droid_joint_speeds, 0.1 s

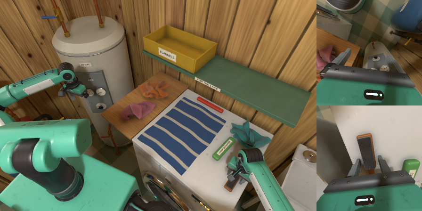R joints 76 87 -87 116 -95 81 -133, 439 -488 13, -1 0 -100, 31 95 0, 53. L joints 99 77 -89 119 97 -98 42, 463 405 154, 0 0 -100, 0 100 0, 110. Torso joints 579. Base. Camera 11 -306 899, 59 29 -75, 41 -91 -3

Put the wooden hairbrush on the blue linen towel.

[-0.01, 0.05, 0.00, 0.05, -0.07, -0.05, 0.02, 0.54, 0.00, 0.00, 0.00, 0.00, 0.00, 0.00, 0.00, 0.00, 0.000, 0.000, 0.000, 0.00]
